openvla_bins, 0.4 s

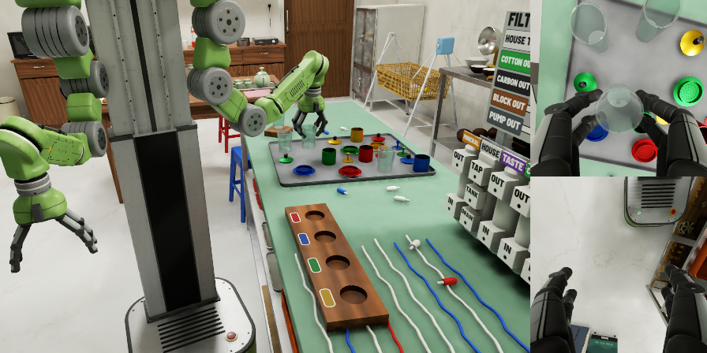R -447 162 825, 4 91 42, 92 -20 34, 126, tips 18 -74 147, 18 74 147, -18 74 147, -18 -74 147. L 163 -166 1436, -1 82 57, 95 -17 26, 44, tips 19 30 146, 18 -30 146, -18 -26 145, -18 27 146. Base. Camera 579, -4 -91 -42

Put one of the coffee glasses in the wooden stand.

128 128 128 128 128 128 255 128 128 128 128 128 128 128 128 128 128 128 128 159 131 68 129 168 145 59 128 128 128 128 128 128 128 128 128 128 128 128 128 128 128
